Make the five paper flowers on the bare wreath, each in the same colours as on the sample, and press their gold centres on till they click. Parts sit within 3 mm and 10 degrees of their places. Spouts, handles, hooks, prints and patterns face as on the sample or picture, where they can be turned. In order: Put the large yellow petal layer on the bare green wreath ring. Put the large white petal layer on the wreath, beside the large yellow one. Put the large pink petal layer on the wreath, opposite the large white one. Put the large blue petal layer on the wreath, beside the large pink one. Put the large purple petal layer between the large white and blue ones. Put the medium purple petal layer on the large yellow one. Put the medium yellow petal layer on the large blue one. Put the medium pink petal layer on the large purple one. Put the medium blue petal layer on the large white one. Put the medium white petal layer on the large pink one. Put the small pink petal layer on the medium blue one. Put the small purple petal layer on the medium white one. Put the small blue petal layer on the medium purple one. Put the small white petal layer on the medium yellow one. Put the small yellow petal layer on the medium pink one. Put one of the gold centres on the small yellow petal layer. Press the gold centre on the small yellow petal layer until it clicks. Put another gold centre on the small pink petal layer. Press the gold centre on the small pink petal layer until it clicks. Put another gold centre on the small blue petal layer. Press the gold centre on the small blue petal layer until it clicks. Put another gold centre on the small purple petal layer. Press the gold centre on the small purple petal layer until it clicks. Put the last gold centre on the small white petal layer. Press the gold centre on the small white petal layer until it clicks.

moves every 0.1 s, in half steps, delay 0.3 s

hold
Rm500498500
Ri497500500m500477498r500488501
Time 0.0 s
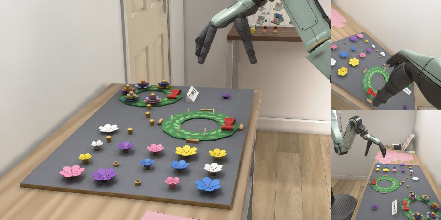C520 R542576552500600500402500518115t519487648i527625649m505626650r484626645e611577502

Ri495500500m501448482r500451492
Ri493500499m502437455r502430465
Rm502456450r503443438
Rm502482466r503475446
hold
Rm500498492r500500492
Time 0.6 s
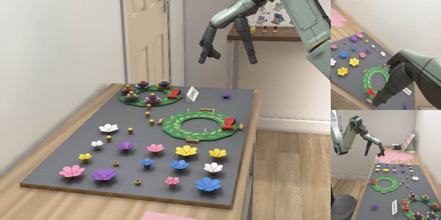C520 R542576552500600500402500518091t519487648i522623649m506571628r483574634e611577502

Ri500501500m500499495
R488500492t500503501i500497500
R469500478500498500500t500507501i500493500
R451500464500496500500t500510501i500491500
R437500457500494500500t500511500i500491500
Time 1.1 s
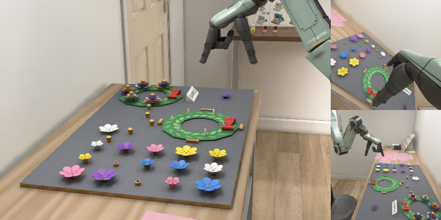C520 R542576552500600500402500518080t520487647i520621650m508552591r486549580e611577502

R427500450500494500500t500510500i500491500
R421500444500494500500t500510500i500490500
R421500443499494502500t500510500i500495500
R428498448501494503500t500509500i500495500
R438498455502494501500t500504500
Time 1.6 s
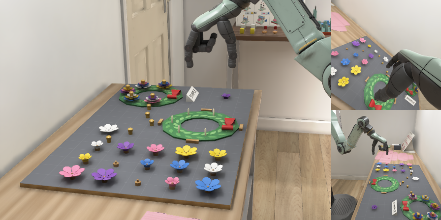C520 R528576542501600500401501514060t520501649i520607650m508552590r486549580e604576499

R449500463500494500500t500503500
R467500477t500505500i500494500m500500498r500500499
R487500491t500501500i500499500m500500499r500500499
Rt500503500i500497500
Rt500499500i500502500r500500501
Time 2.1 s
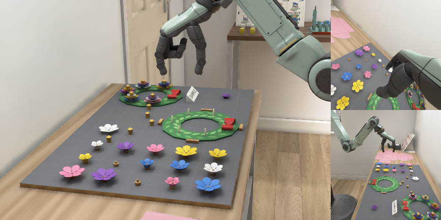C520 R509576529501600500400501508045t520512649i520599650m508552590r486549580e594573495

hold
R500504500
R500514500e503516499
R502528501e500530500
R502540501e502540501
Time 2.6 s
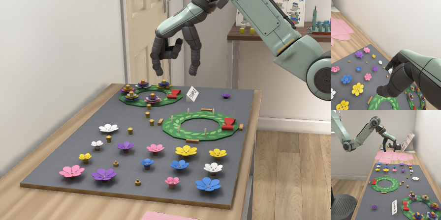C520 R507576528500600500400500508041t520514649i520598650m508552589r486548580e594573494

R500548500e504544497
R500550500e504546496
R500544500e503542499
R500538500e500540500
R500538500e500540500
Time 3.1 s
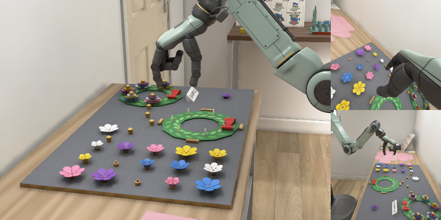C520 R507585528500600500400500508042t520514649i520598650m508552589r486549580e594581494

R500538500e500540500
R500538500e500540500
R500540500e500540500
R500540500e500540500
R500538500e500540500
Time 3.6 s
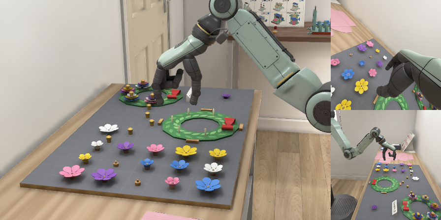C520 R507597528500600500400500508042t520514649i520598650m508552589r486549580e594592494

R500538500e500540500
R500534500e497538501
R500522500e494532504
R500508500
hold
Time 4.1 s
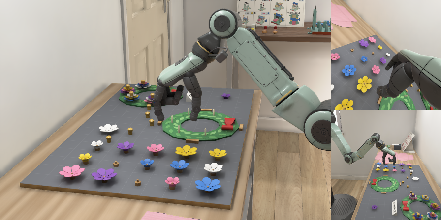C520 R507608528500600500400500508042t520514649i520598650m508552589r486549580e594603494

hold
hold
hold
R504500493
R509498482
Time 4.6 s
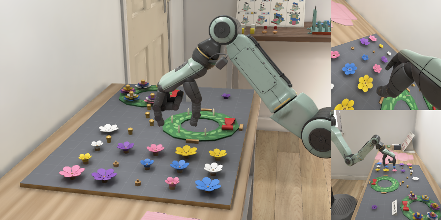C520 R507611528500600500400500508042t520514649i520598650m508552589r486549580e594607494

R516502468501500503500
R521510459
R518530464499502502500
R513548475499502502500
R506548487
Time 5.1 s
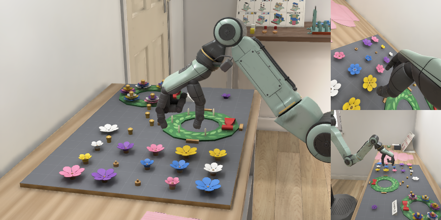C520 R510611523499600501400499508042t520514649i520598650m508552589r486549580e596609492

R502536496499500502500
R500520500
R500506500
hold
hold
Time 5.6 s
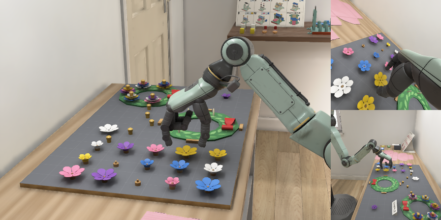C520 R512621518498600500400498509042t520514649i520598650m508552589r486549580e604615486

R500512500t500502500i500498500
R501524498t500505500i500495500
R501524498502502501500
R500518500t500505500i500495500
R500508500500500500500t500504500i500495500
Rt500504500i500495500
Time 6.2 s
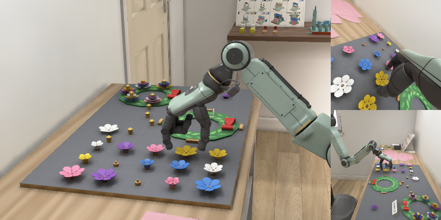C520 R512624518497600500400497509039t520516649i520596650m508552589r486549580e606615485

Rt500504500i500495500
Rt500499500i500495500
R500500500t500501500i500499500r500500499
Rm500500499
Rr500500498
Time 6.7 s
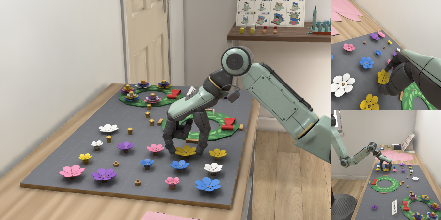C520 R512626518497600500400497509030t520522649i520589650m508552589r486549580e607616484

Rt500503500i500498500
R499498502m500500499
R499492502
R500486500
R500474500
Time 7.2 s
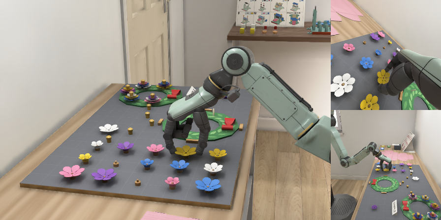C520 R512626518497600500400497509029t520522649i520588650m508552588r486549578e607616484

R500464504
R507456521500494500500
R516456544500486500500
R525470571500478500500
R530490591500472500500
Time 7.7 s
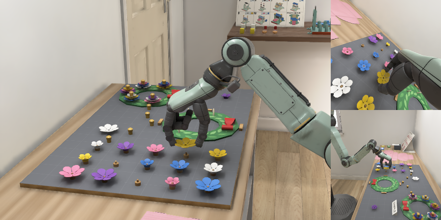C520 R512620519497600500400497509029t520522649i520588650m508552588r486549578e604615485

R533498599498472499500
R534500598498472499500
R534500598500472500500
R533500599502472501500
R533498599500472500500
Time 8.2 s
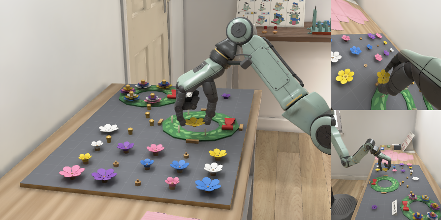C520 R520615541497600499401497486029t520522649i520588650m508552588r486549578e601609500

R534500598501472498500
R535500596503472499500
R532500592502472501500
R527504583500474500500
R524510573501476498500
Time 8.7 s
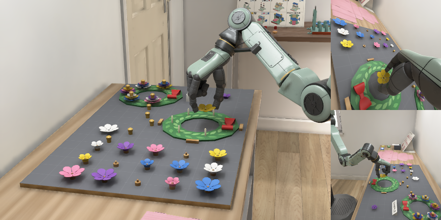C520 R529615569497600499409497459029t520522649i520588650m508552588r486549578e600597521

R518518549503480499500
R510526525502488501500
R503522508502494501500
hold
hold
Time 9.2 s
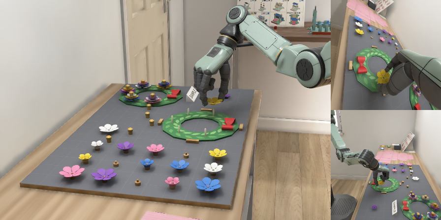C520 R536618588498600498421497439029t520522649i520588650m508552587r486549578e599580538

R501504498
R501508498
R501510498
R500512500
R500514500
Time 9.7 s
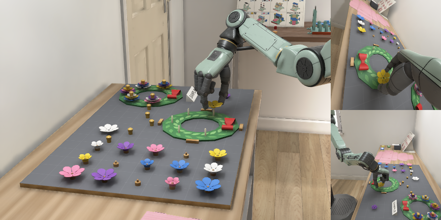C520 R536620588497600498422497438029t520522649i520588650m508552587r486549578e599579538

R500516500
R498520499
R498520499
R500512500
hold
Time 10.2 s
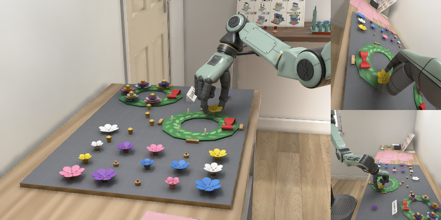C520 R536624588497600498421497438029t520522649i520588650m508552587r486549578e600580538

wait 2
Rt500501500i500499500
R500502500t500499500i500499500
Ri500501500
R501498498t500499500
R501488498t500499500i500502500
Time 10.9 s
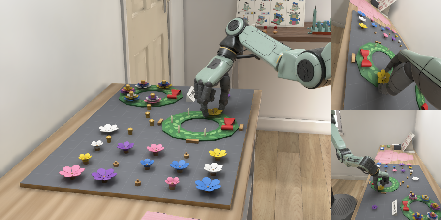C520 R536627588497600498421497438029t520522649i520588650m508552587r486549578e600581537

R498480499t500498500i500502500
R498470499500502500500t500495500i500506500
R495462497500504500500t500493500i500508500m500500501r500500501
R479460494500514500500t500493500i499508500m500500502
R457464487500524500500t500497500r500500501
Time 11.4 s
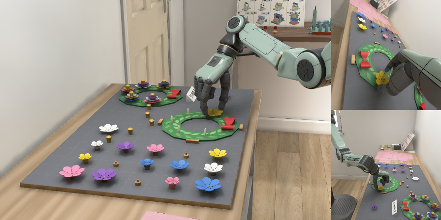C520 R536624588497600498421497438032t519520649i520590651m508552587r486549578e600580537

R438480480500530500500r500500501
R427494477500534500500i500500499
R420500476500538500500
R420500476500538500500
R420500476500536500500
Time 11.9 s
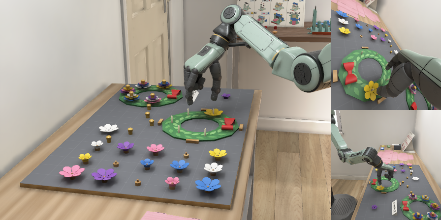C520 R525616585497600499411497455043t519513649i519599650m508552589r486548579e597582535

R420500476502536501500
R420500476502538501500
R420500476502538501500
R420500476502536501500
R420500476501536503500
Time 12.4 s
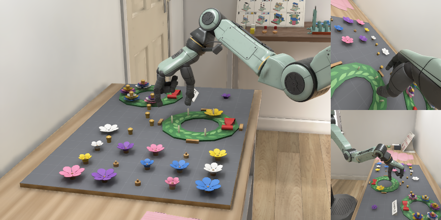C520 R503615578498600500401498489043t519514649i519599650m508552589r486549580e588585526

R420500476502536501500
R420500476502538501500
R420500476502538501500
R420502476502536501500
R425506476504536502500
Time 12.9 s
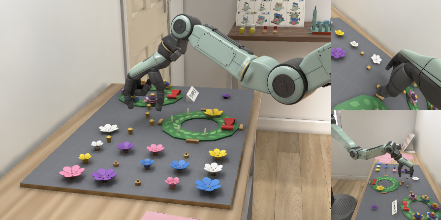C520 R481615572498600500403498524043t519514649i519599650m508552589r486549580e578583517

R430510478504536502500
R442518482502536501500
R457526487503534499500
R477530493503526499500
R490526497502516501500
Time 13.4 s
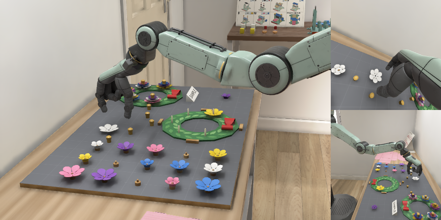C520 R461617566498600501417498556043t519514649i519599650m508552589r486549580e565573510

R500518500
hold
hold
hold
R502512501t500503499i500496500
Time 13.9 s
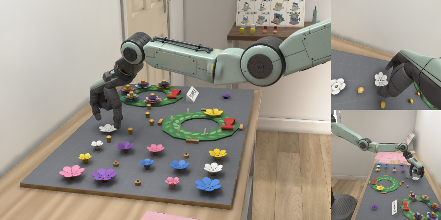C520 R456623564498600502428497569043t519514649i519599650m508552589r486549580e559567506

R502524501t500505499i500494500
R502526501
R500518500t500504500i500495500
R500510500t500504500i500495500
hold
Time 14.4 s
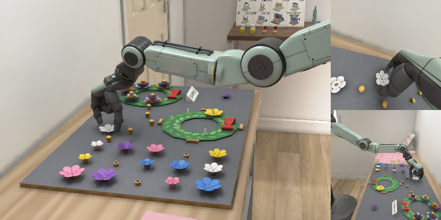C520 R456626564499600502428497569037t519517648i519594650m508552589r486549580e559568506

Rt500504500i500496500
Ri500496500
Rt500499500i500501500
Rt500499500i501500500m500501499r500500499
Rt500501500i500499500
Rm500500499
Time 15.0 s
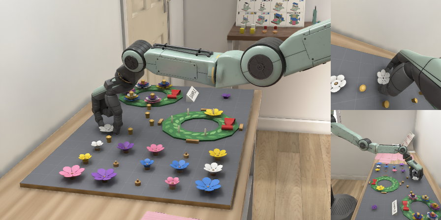C520 R456628564498600502428497569030t519522648i519588650m508552589r486549580e559567506

R501498498m500500499r500500499
R500492500
R500486500
R500476500
R502466501500502500500
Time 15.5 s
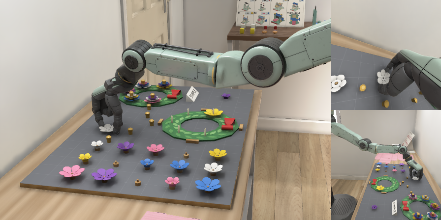C520 R457628564499600502428497569030t519522648i520589650m508553588r486549578e559568506

R509452504500506500500
R524448510500512500500
R552462522498522499500
R577480534498532499500
R588494540500536500500
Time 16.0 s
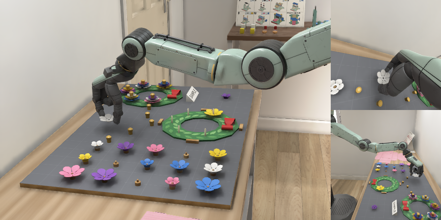C520 R458619565498600502430497572030t519522648i520589650m508553588r486549578e559569506

R590498539500534500500
R592500540499534497500
R592502540499536497500
R592502540501536498500
R591502541501536498500
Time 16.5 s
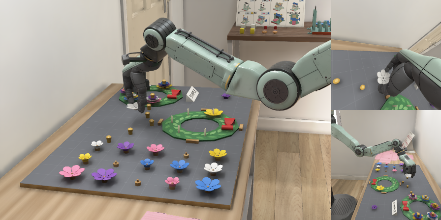C520 R480614574498600502454497589030t519522648i520589650m508553588r486549578e569582506

R589502541499536497500
R586502539499534497500
R577506534499534497500
R564514528499532497500
R544522520501524498500
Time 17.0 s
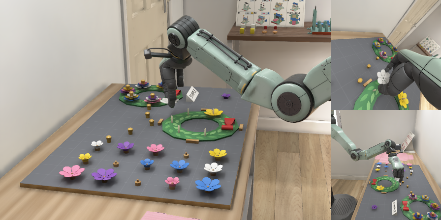C520 R505614585499600502487497599030t519522648i520589650m508553588r486549578e578590508

R521526511501514498500
R507518504501506498500
hold
hold
hold
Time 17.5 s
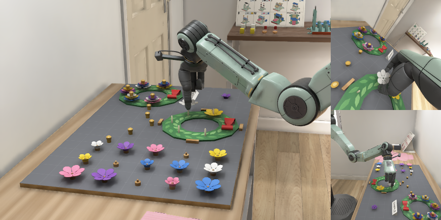C520 R517619590500600502508498600030t519522648i520589650m508553588r486549578e583593509

R497504501
R496508500
R496510500
R498512499
R500514500i500498500
R500516500
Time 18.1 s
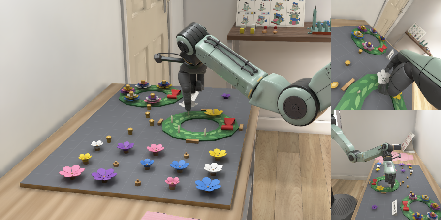C520 R517620590500600503509497600030t519522648i520589650m508553588r486549578e582593509

R500520500
R501520498i500499500
R501512498
R500504500
hold
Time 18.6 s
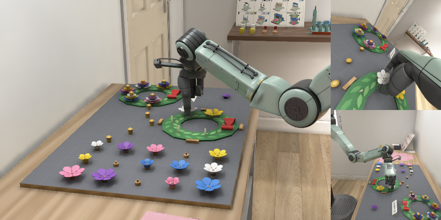C520 R516625590500600503508497600030t519522648i520588650m508553587r486549578e583594508

hold
hold
R500500500i500499500
Rt500499500i500501500
R500498500
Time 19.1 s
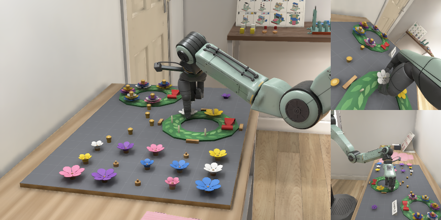C520 R517626590500600503508497600030t519522648i520588650m508553587r486549578e584595508

R500486500t500498500i500501500
R498470499t500498500i500503500
R492456489500496500500t500495500i500506500m500500501r500500501
R483448476500490500500t500492500i500509500m500500502
R464464451500480500500t501494500i500506500r500500501
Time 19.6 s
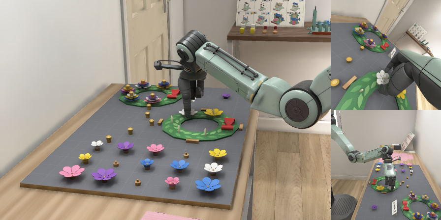C520 R517624590500600503508497600032t519520648i520590650m508553587r486549578e583595508

R447484428498472499500r500500501
R437496417498466499500
R434498413500464500500
R434500413500464500500
R436500414500466500500t499501500
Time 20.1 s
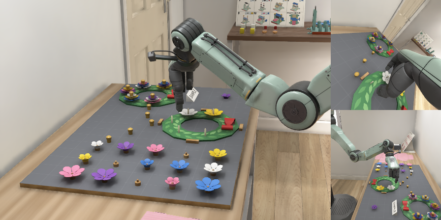C520 R507615578500600502491497600043t520513648i520598650m508553589r486548579e580594505

R436500414499466502500
R436500414499464502500
R436500414498464499500
R436500414498466499500
R436500414499466502500
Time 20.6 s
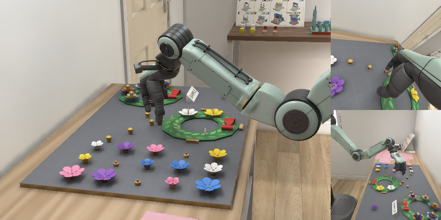C520 R489615554499600503458497591043t519514648i520598650m508553589r486548580e577596495

R433500415499464502500
R433500415499464502500
R435498416499466502500
R436500414497466501500
R436498414497464501500
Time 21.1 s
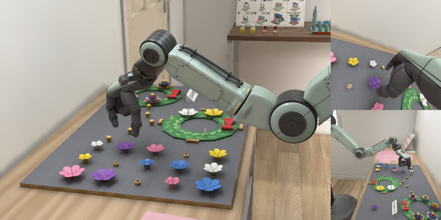C520 R470615530499600503430497571042t519514648i520598650m508553589r486548580e571594487

R436500414499464502500
R437500417499466502500
R442506424499466502500
R451514437499468502500
R469524460499478502500
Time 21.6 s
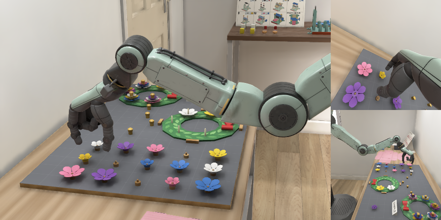C520 R452616506499600501410498544042t519514648i520598650m508553589r486549580e563587481

R484528483499486502500
R494522495
hold
hold
hold
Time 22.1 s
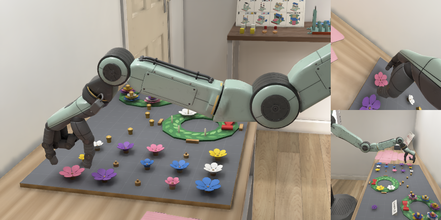C520 R443621493499600501403498523042t519514648i520598650m508553589r486549580e558581477

R501512503t500504500i500497500
R503524504499500502500t500505500i500495500
R504524502t500505500
R502518501t500504500i500495500
Rt500504500i500495500
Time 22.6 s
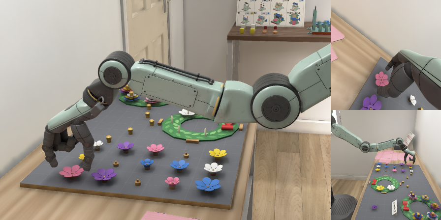C520 R443623493498600501403498523040t519516648i520597650m508553589r486549580e558581477

Ri500495500
Rt500503500i500494500
Rt500504500i500494500
R500500500t501500500i500499500
Rm500500499r500500499
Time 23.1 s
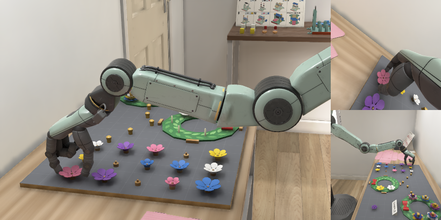C520 R443626494497600500403497523030t519521649i520589650m508553589r486549580e559583478

hold
R499500502t500502500i500498499m500500498r500500498
hold
R499498502
R500494500
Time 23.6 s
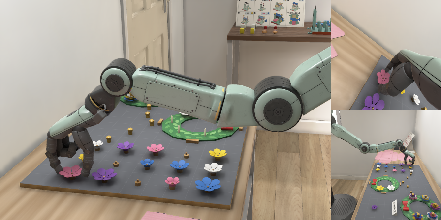C520 R443626494497600500403497523030t520521649i520588650m508553588r486549579e559583478

R500490500
R500486500
R500476500t499502500
R505464503500502500500
R522456513500508500500
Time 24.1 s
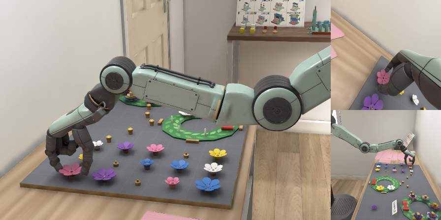C520 R443625494497600500403497523030t520522649i520587650m508553587r486549578e559582478

R544458529500516500500
R565472544501524498500
R582490555499528497500
R589500558499530497500
R589502558499532497500
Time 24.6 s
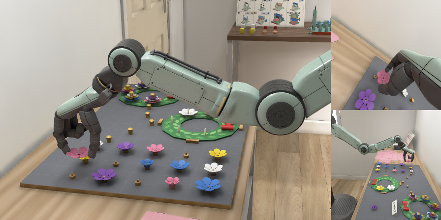C520 R449615498496600501405496532029t519522649i520588650m508553587r486549578e561585478

R588502560501532498500
R590502561501530498500
R591502559499530497500
R590502561499532497500
R590502561501532498500
